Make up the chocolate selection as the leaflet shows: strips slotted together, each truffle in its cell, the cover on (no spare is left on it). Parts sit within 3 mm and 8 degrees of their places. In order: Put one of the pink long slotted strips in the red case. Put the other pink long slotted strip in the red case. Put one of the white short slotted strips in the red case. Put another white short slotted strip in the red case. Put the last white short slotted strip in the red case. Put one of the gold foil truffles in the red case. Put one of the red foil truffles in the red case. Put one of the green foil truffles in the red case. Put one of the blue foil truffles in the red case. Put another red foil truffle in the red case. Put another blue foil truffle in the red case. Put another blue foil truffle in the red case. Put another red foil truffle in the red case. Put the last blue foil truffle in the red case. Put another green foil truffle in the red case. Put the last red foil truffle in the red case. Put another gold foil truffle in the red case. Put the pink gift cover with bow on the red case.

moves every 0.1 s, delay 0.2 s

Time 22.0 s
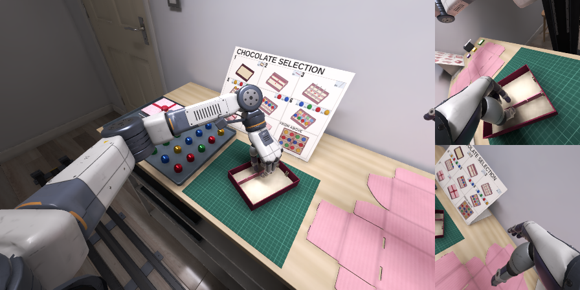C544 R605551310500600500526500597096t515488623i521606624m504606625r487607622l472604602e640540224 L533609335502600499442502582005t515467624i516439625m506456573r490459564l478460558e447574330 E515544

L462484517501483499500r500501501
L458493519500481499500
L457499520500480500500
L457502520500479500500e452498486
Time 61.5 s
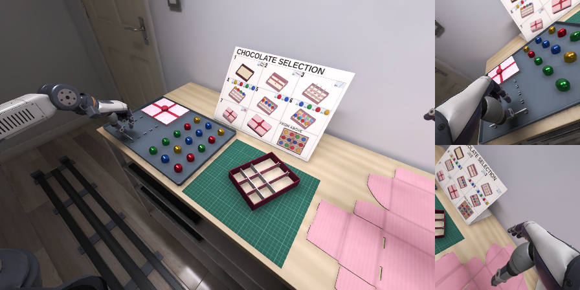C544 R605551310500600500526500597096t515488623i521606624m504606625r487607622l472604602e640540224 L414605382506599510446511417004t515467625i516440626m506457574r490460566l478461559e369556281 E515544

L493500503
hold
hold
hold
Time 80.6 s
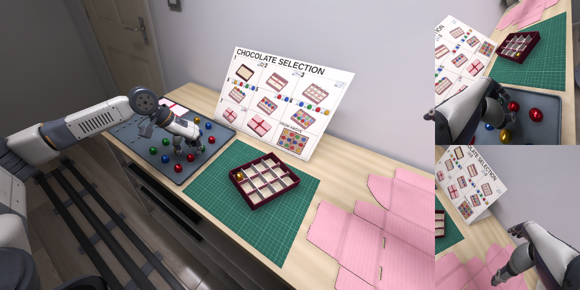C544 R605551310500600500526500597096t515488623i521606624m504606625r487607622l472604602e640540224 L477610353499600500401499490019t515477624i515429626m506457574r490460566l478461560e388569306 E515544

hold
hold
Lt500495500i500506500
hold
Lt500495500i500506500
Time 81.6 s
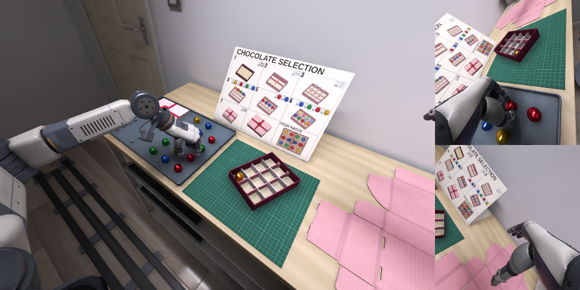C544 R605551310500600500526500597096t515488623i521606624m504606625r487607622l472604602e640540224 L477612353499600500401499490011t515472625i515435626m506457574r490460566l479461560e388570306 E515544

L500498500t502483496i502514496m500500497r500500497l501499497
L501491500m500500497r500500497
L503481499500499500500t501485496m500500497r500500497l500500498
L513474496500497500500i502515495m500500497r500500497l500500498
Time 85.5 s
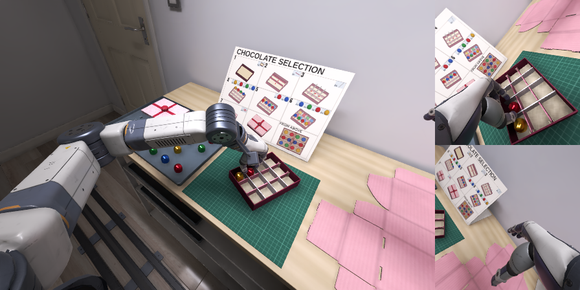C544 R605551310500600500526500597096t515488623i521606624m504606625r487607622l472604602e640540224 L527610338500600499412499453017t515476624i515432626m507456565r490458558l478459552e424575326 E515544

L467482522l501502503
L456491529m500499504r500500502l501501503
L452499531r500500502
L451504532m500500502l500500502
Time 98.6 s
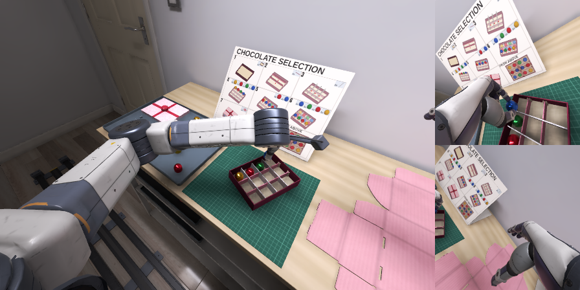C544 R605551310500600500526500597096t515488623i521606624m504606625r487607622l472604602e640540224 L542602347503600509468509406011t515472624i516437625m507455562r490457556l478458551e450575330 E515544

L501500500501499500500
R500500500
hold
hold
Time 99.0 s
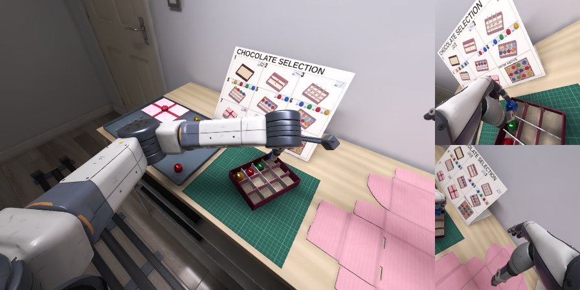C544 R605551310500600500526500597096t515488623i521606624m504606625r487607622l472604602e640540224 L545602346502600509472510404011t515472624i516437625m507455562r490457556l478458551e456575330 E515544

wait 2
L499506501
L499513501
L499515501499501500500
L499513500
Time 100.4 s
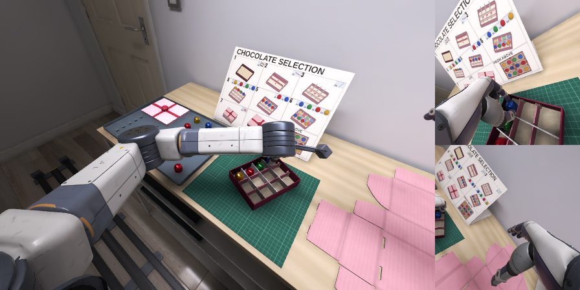C544 R606551310500600500526500597096t515488623i521606624m504606625r487607622l472604602e640540224 L545609347503600509471509405011t515471624i515436625m507455562r490457556l478458551e454579329 E515544

hold
L499500500t500503501
L499491500
L497480501500501500500t500503501
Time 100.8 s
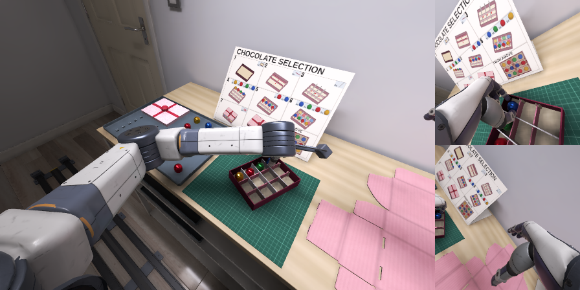C544 R606551310500600500526500597096t515488623i521606624m504606625r487607622l472604602e640540224 L545609347503600509471509405014t515473623i515434625m507455562r490457556l478458551e454579329 E515544

L490472503499505500500t501500500i500499500m500501503r500502502l500501502e487482506
L480474506497509502500t500499500m500502507r500501504l501502503e476482506
L472483509496512502500t500499500i500498500m499501508r500502507l501502505
L468493510495514502500i500499500m499502505l500501503
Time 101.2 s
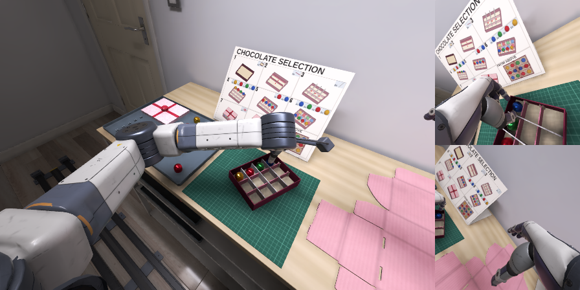C544 R605551310500600500526500597096t515488623i521606624m504606625r487607622l472604602e640540224 L543603347503600508469508405016t515476624i515433625m507455563r490457556l478458551e452575330 E515544

L473499508495513502500m500501504r500500504
L481500505496509501500m500501503r500500502l500500502
L491500502r500500502
Lm500499502
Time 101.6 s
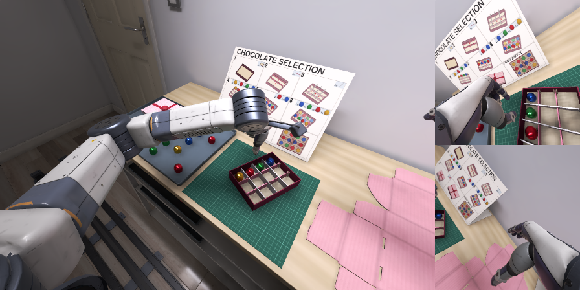C544 R606551310500600500526500597096t515488623i521606624m504606625r487607622l472604602e641540224 L531599350500600501451501413015t515475624i515432625m506458571r490459563l478460556e437573330 E515544

L500500500500501500500r500500502l500500502
Lr500501501
Lr500501501
Ll501500501
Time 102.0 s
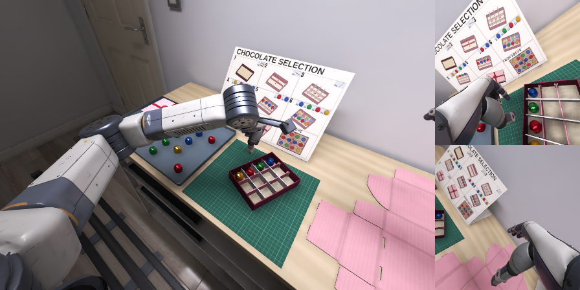C544 R606551310500600500526500597096t515488623i521606624m504606625r487607622l472604602e640540224 L529599351501600500449500414015t515475624i515432625m507457573r490459565l478461558e435573330 E515544

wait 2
L493501499500504500500
L484502498500508500500
L472503496500513500500
L465503495500517500500
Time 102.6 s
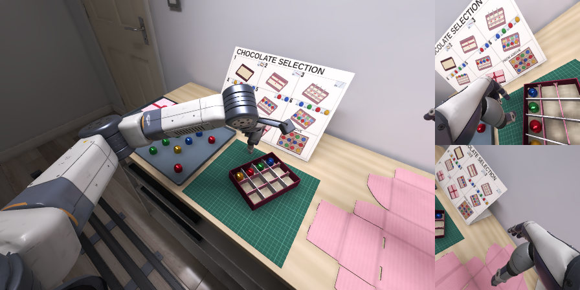C544 R605551310500600500526500597096t515488623i521606624m504606625r487607622l472604602e640540224 L528599351500600500447500415016t515475624i515432625m507457574r490460566l479461559e434573329 E515544

L461503495500520500500
L460503495500521501500
L460504494500521501500e454493480
L461504494499520500500
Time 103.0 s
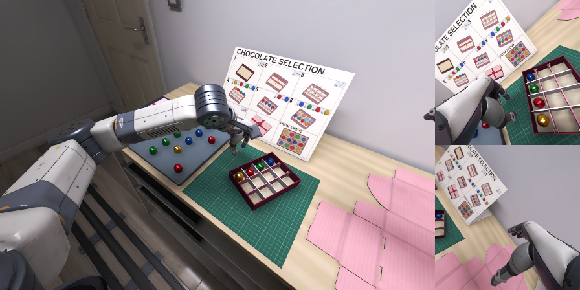C544 R606551310500600500526500597096t515488623i521606624m504606625r487607622l472604602e640540224 L514600349500600500427500431016t515475624i515432625m507457574r490460566l479461559e413573323 E515544

L461503494499520500500
L461503495499520500500
L460503495500520500500
L461504495500520500500
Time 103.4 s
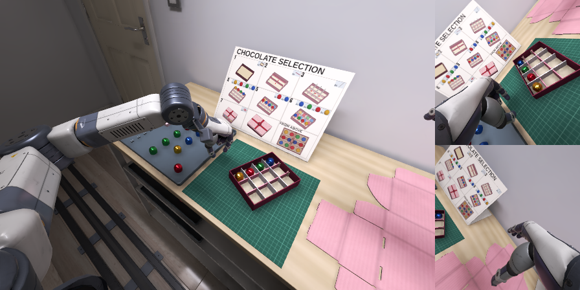C544 R606551310500600500526500597096t515488623i521606624m504606625r487607622l472604602e640540224 L500601346500600500413500451016t515475624i515432625m507457574r490460566l479461559e400571316 E515544

L461504494500521501500
L461504495499520501500
L462504495499520501500
L465503495499518500500
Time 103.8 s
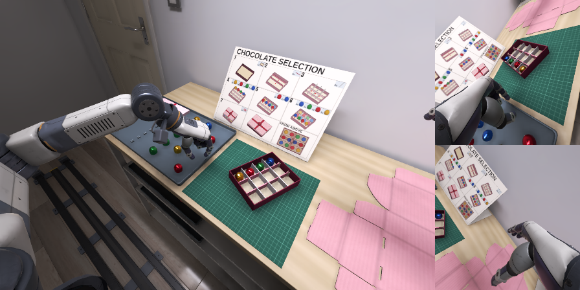C544 R606551310500600500526500597096t515488623i521606624m504606625r487607622l472604602e640540224 L484603344499600501403500477016t515475624i515432625m507457574r490460566l479461559e388569306 E515544

L473502496500514500500
L482501498500510500500
L492501499
hold
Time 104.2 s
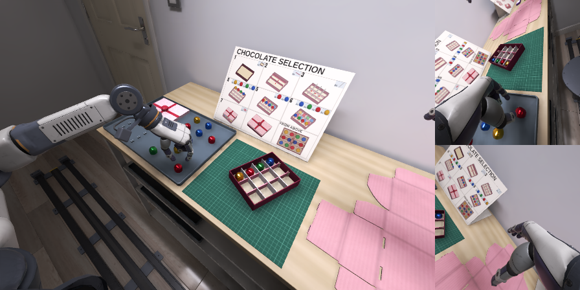C544 R606551310500600500526500597096t515488623i521606624m504606625r487607622l472604602e640540224 L470604342499600500400499501016t515475624i515432625m507457574r490460566l479461559e381567299 E515544

hold
L500500500
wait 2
L500507500
L500513499500500501500
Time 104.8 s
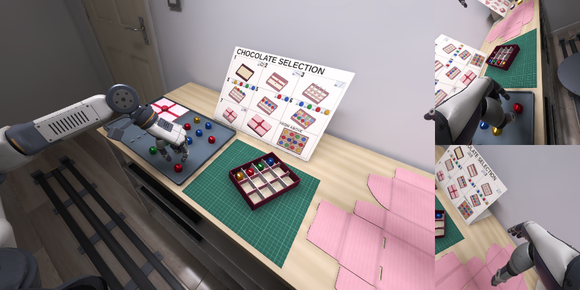C544 R606551310500600500526500597096t515488623i521606624m504606625r487607622l472604602e640540224 L468604342499600500400499506016t515475624i515432625m507457574r490460566l479461559e380566298 E515544

L499517499
L500515499
L500513500
L500511500
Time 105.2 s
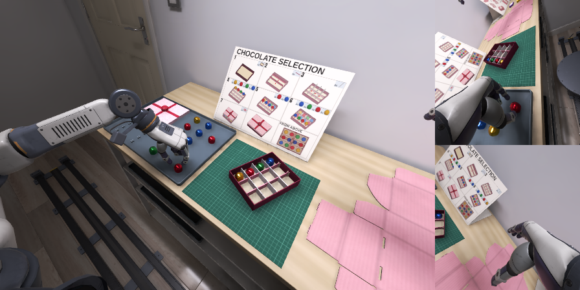C544 R605551310500600500526500597096t515488623i521606624m504606625r487607622l472604602e640540224 L468608342498600500400498506016t515475624i515432625m507457574r490460566l479461559e380567298 E515544

L500507500
hold
hold
Lt500495500i500505500
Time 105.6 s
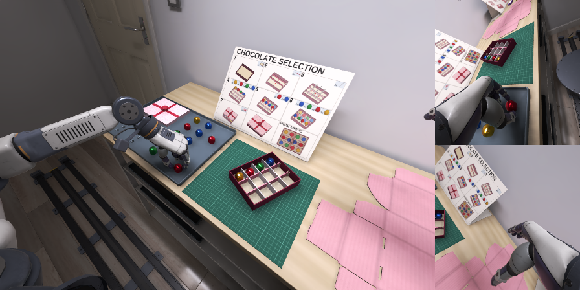C544 R605551310500600500526500597096t515488623i521606624m504606625r487607622l472604602e640540224 L468613341498600500400498506016t515475624i515432625m507457574r490460566l479461559e380569297 E515544

hold
hold
Lt500498499i500503499
Lt501492498i501508498m500500499r500500498l500500499
Lt501487496i502513496m500500497r500500497l500500497
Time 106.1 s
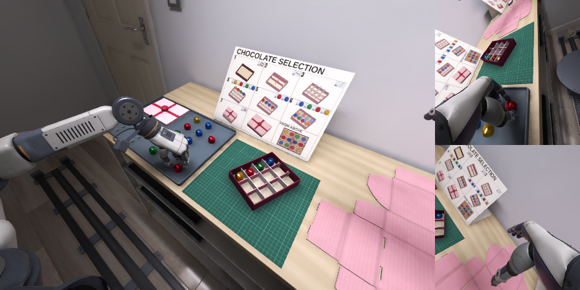C544 R605551310500600500526500597096t515488623i521606624m504606625r487607622l472604602e640540224 L468612341498600500400498506012t515472625i515434626m507457574r490460566l479461559e380569297 E515544

L500498500t501486496i502513496
L501489500t501486496i502514496m500500497r500500497
L504479499500502500500m500500497r500500497l501499498
L513473496500507500500m500500497l501499498e509495513
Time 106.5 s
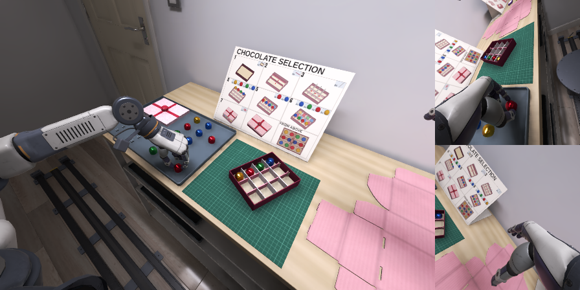C544 R606551310500600500526500597096t515488623i521606624m504606625r487607622l472604602e640540224 L468612341498600500400498506010t515471624i515436625m507457571r490460563l479461557e380569297 E515544

L524475492500513500500m500500497r500500497l501499498
L533481489500518500500m500500497l500500498
L537490488499520500500m500500497r500499497l500500498
L538496487499520500500
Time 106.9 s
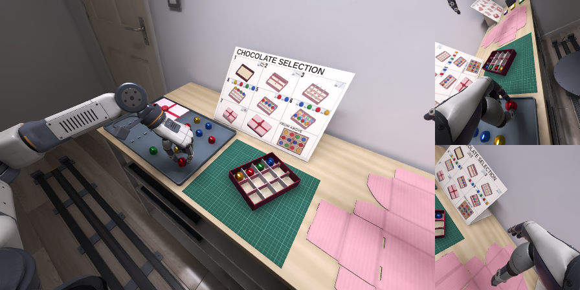C544 R606551310500600500526500597096t515488623i521606624m504606625r487607622l472604602e640540224 L475602339499600501402498518010t515471624i515436625m507457567r490460560l479460554e384567302 E515544

L538500487500520500500m500499497r500499498l500499498
L538502487500520500500
L538503487500520500500
L538503487500520500500m500499499r499499499l500499499e542504523
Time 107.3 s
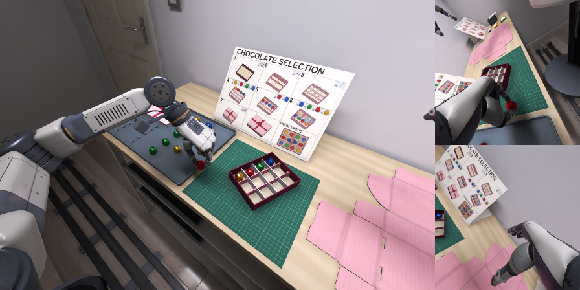C544 R605551310500600500526500597096t515488623i521606624m504606625r487607622l472604602e640540224 L490601334499600501411499545010t515471624i515436625m507456564r490459557l479459552e397571314 E515544

L538502487500521499500e543502521
L538502487500521499500
L538502487500520500500r500498499
L537502487500519500500
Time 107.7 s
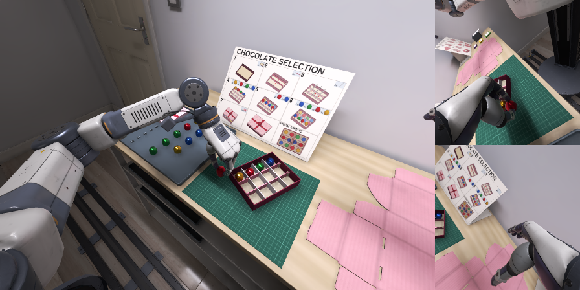C544 R605551310500600500526500597096t515488623i521606624m504606625r487607622l472604602e640540224 L505602329499600501427499568010t515471624i515436625m507455563r490458556l478458551e414574323 E515544

L534502488500518500500
L526502491500514500500
L518501494500510500500
L508500497
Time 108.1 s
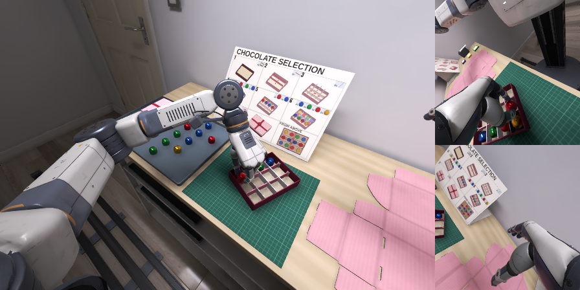C544 R605551310500600500526500597096t515488623i521606624m504606625r487607622l472604602e640540224 L519603324499600501447499585010t515471624i515436625m507455563r490457556l478458551e432575328 E515544

hold
hold
L500500500
hold
hold
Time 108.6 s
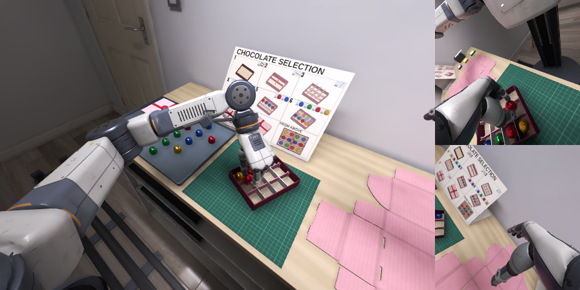C544 R605551310500600500526500597096t515488623i521606624m504606625r487607622l472604602e640540224 L522603323499600501452499588010t515471624i515436625m507455563r490457556l478458551e438575329 E515544

hold
L500506499t501490498i502510497
L500512498t500492498i501508498
L500514499t501494499i501506499
L500512500t500495499i500505499m500500501r500501501l500501501
L500510500t500496499i500504499m500501502r500501502l501501502
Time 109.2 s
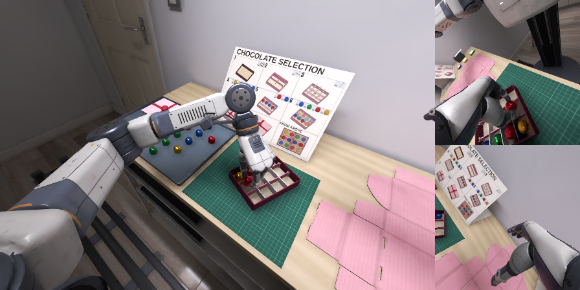C544 R606551310500600500526500597096t515488623i521606624m504606625r487607622l472604602e640540224 L522605323499600501452499588011t515471624i516436625m507455563r490457556l478458551e438576329 E515544

L500509500m500501503r500501503
L500505500t501497499i501504499m500501504r500501503l501501502
Li500503499m500500502
Lt500499500i500501500m500500499r500500499l500500499
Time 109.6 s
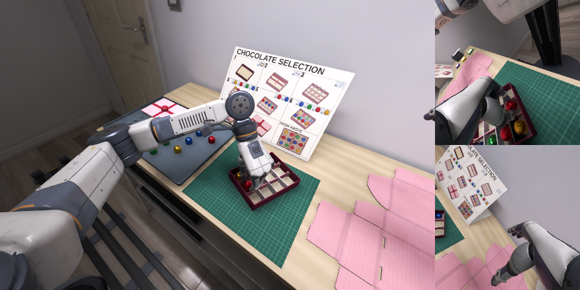C544 R606551310500600500526500597096t515488623i521606624m504606625r487607622l472604602e640540224 L522609323499600501452499588011t515472624i515435625m507456564r490458558l479459552e438578328 E515544

Lt500501500i500499500
Lt500503500i500497500
hold
Lt500502500
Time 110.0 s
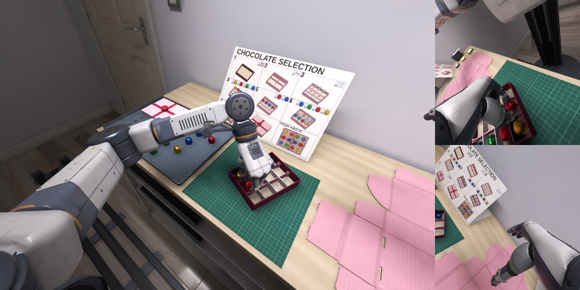C544 R606551310500600500526500597096t515488623i521606624m504606625r487607622l472604602e640540224 L522610323499600501452499588013t515473624i515434626m507456565r490458558l478459552e438578328 E515544

L499498500
L498490502
L494481506500498500500t500503500i500498500m500500502r500500501l500500502e494487503
L484477517500493500500t500502500m500500505r500502503
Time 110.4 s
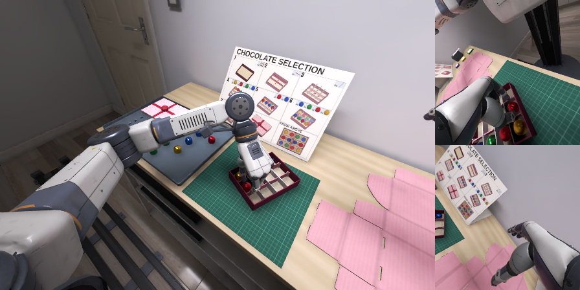C544 R605551310500600500526500597096t515488623i521606624m504606625r487607622l472604602e640540224 L522610323499600501452499588015t515474624i515432625m507456564r490458558l478459552e438578328 E515544

L473481529500489500500m499500506r500503504l500502505
L465489538500486499500m499500506r500501505
L462497541500485500500m499500505r500500504l500500503
L461502541500485500500r500499503l501500502
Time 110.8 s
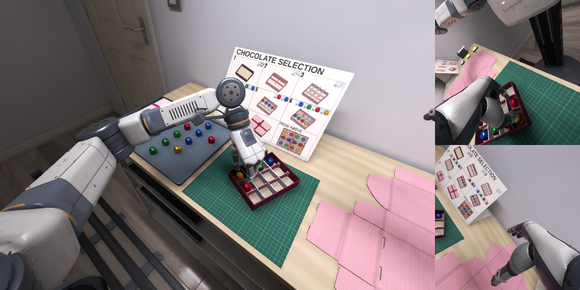C544 R605552310500600500526500597096t515488623i521606624m504606625r487607622l472604602e640540224 L516602329499600501445499584018t515476624i515430625m507456569r490460560l478460554e432574329 E515544

L461503541500485500500m500500502r500500502
L460504542500484500500r500500502l500500501e472495491
L460504542500484501500m500500501l500500501e476493492
L461504542501484501500e480493493
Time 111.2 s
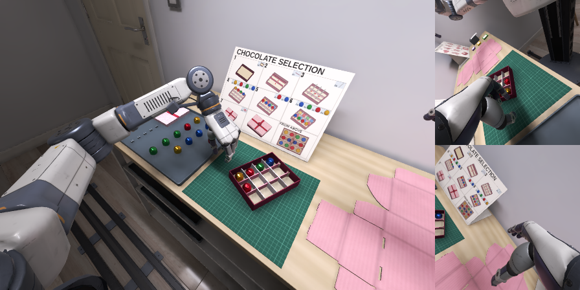C544 R605552310500600500526500597096t515488623i521606624m504606625r487607622l472604602e640540224 L501602345500600500429500570019t515476624i515429625m506457573r490460565l479461558e419573325 E515544

L461504542501484500500
L463503540501485500500
L465504536500487500500
L474503527500490501500
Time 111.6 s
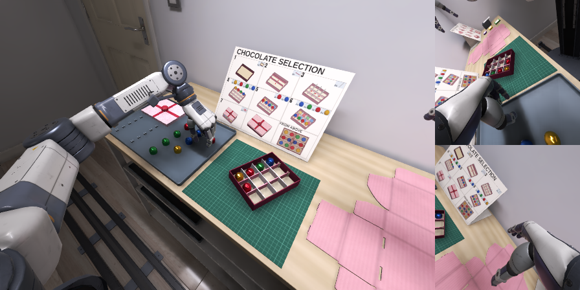C544 R606551310500600500526500597096t515488623i521606624m504606625r487607622l472604602e640540224 L485603362499600500415499553018t515476624i515429625m506457574r490460566l479461559e411570322 E515544

L482502519500493500500
L492500510501496500500
hold
hold
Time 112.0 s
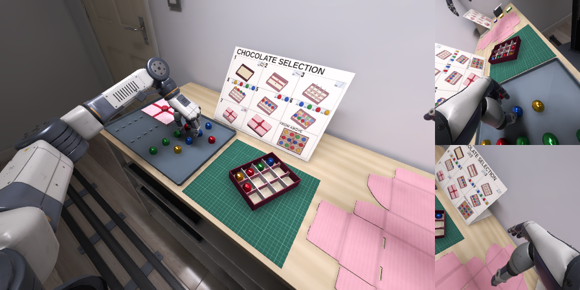C544 R606551310500600500526500597096t515488623i521606624m504606625r487607622l472604602e640540224 L474604374499600500408499539018t515476624i515429625m506457574r490460566l479461559e409570321 E515544

hold
hold
L500506500
L499512500
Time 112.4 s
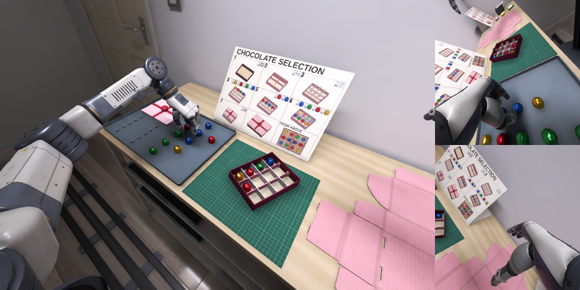C544 R606551310500600500526500597096t515488623i521606624m504606625r487607622l472604602e640540224 L473604375499600501407499538018t515476624i515429625m506457574r490460566l479461559e408570321 E515544

L499516500
L500515500
L500513499
L500511499
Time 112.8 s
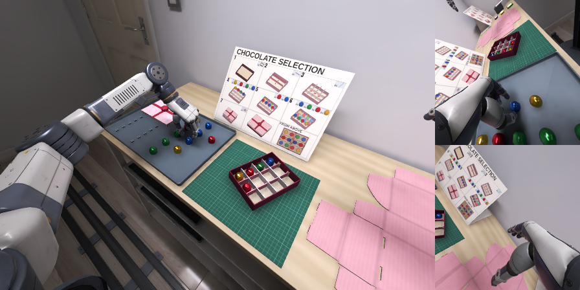C544 R606551310500600500526500597096t515488623i521606624m504606625r487607622l472604602e640540224 L473609375499600501407499538018t515476624i515429625m506457574r490460566l479461559e408571321 E515544

L500506500
hold
hold
L500500500t500496500i500505500
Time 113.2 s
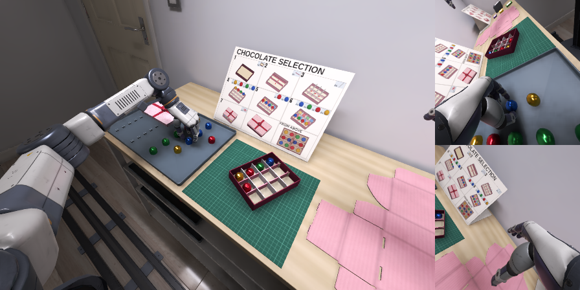C544 R605551310500600500526500597096t515488623i521606624m504606625r487607622l472604602e640540224 L473613375499600501407499538018t515476624i515429625m506457574r490460566l479461559e408573320 E515544

hold
Li500506500
Lt500497500i500506500
Lt500497500i500506500
Lt500498500i500504499
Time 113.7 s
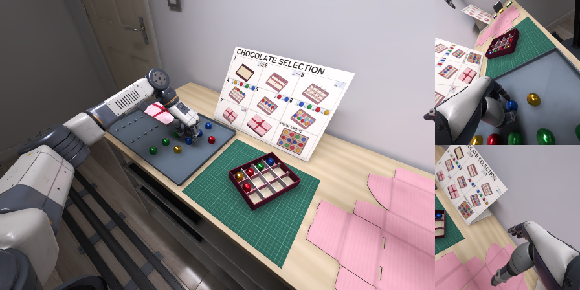C544 R605551310500600500526500597096t515488623i521606624m504606625r487607622l472604602e640540224 L473613375499600501407499538013t515473624i515434626m506457574r490460566l479461559e408573320 E515544

Lt500492498i501508497m500500498r500500498l500500499
Lt501486496i502513495m500500497r500500497l501500497
L500499500
L501491499t501485496i502513496m500500497r500500497
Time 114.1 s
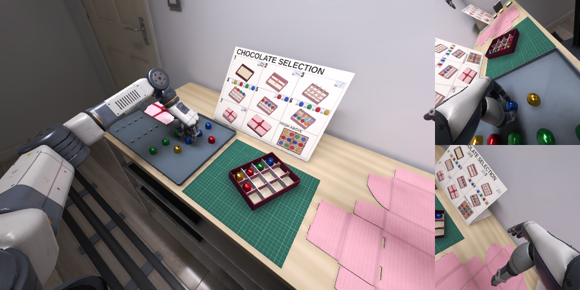C544 R605551310500600500526500597096t515488623i521606624m504606625r487607622l472604602e640540224 L473612375499600501407499538012t515473624i515436626m506457574r490460566l479461559e408573320 E515544

L503481498m500500497r500500497l500500498e499490502
L511473491i502513496m500500497l500500498
L521472483500499501500m500500497r500500497l500500498
L532479474500498501500m500500497r500500497l500499498
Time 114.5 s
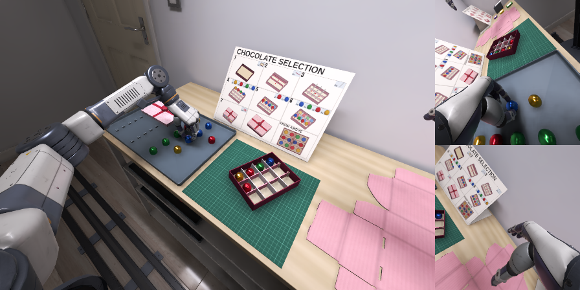C544 R606551310500600500526500597096t515488623i521606624m504606625r487607622l472604602e640540224 L473609374499600501407499538010t515472624i515437625m506456570r490460562l479461556e408572321 E515544

L539488470500498500500
L543496466499498499500m500500497r500499498l500499498
L543500466499498499500e507503503
L543502466500498500500
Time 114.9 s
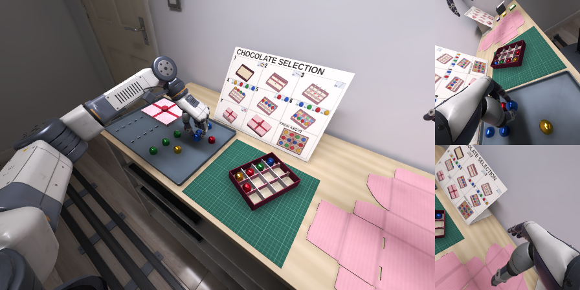C544 R605552310500600500526500597096t515488623i521606624m504606625r487607622l472604602e640540224 L485601365498600501407498536010t515472624i515437625m506456567r491460559l479460553e409570321 E515544

L543503466500498500500m500499498r499499499l500499499
L543502465500498500500
L542503466500497500500
L543502466r500499499
